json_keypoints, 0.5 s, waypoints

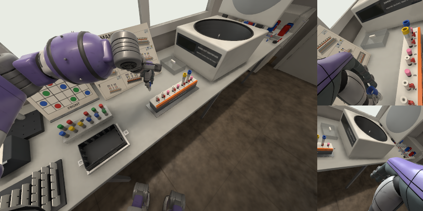R 358 -352 1114, 0 0 -100, 100 0 0, 96, tips 15 -12 123, 21 106 124, 4 106 125, -13 107 122. L 521 133 911, 0 0 -100, -100 0 0, 12, tips 15 -33 124, 24 -60 126, 6 -60 125, -10 -43 56. Base. Head 12 54. Camera 174 15 1244, 57 12 -81, 21 -98 0
{"right": {"points": [358.2, -351.6, 1234.1, 300.2, -351.8, 1114.1, 416.2, -351.9, 1114.0], "thumb": [14.9, -12.1, 123.1], "index": [21.1, 105.7, 124.2], "middle": [4.0, 106.3, 125.3], "ring": [-12.5, 106.7, 121.6]}, "left": {"points": [521.4, 133.8, 1030.6, 505.1, 133.4, 910.6, 536.7, 133.4, 910.5], "thumb": [14.9, -33.4, 124.0], "index": [23.7, -60.0, 125.7], "middle": [5.9, -60.0, 125.0], "ring": [-9.8, -42.7, 56.2]}, "base": [0.0, 0.0, 0.000], "head": [0.208, 0.948]}

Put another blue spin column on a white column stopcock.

{"right": {"points": [358.0, -351.8, 1234.1, 300.0, -351.8, 1114.1, 416.0, -351.9, 1114.1], "thumb": [14.9, -12.0, 123.1], "index": [21.1, 105.6, 124.3], "ring": [-12.6, 106.7, 121.6]}, "left": {"points": [572.6, 31.7, 1037.3, 562.8, 31.8, 917.3, 582.8, 31.6, 917.3], "thumb": [16.6, -44.9, 120.5], "index": [23.0, -52.8, 123.3], "middle": [5.7, -55.1, 123.1], "ring": [-9.8, -42.3, 56.3]}, "base": [-0.3, 0.2, 0.000], "head": [0.211, 0.947]}
